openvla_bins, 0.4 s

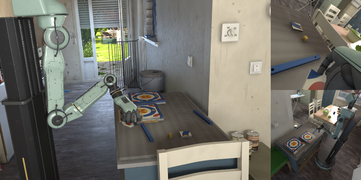R -26 189 1334, 4 96 26, 71 16 -69, 32, tips 21 21 132, 22 90 132, 8 54 76, -14 51 68. Base. Camera 617, -5 -96 -27

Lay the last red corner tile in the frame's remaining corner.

130 105 208 123 34 100 36 128 128 128 128 128 128 128 128 128 128 128 128 128 128 128
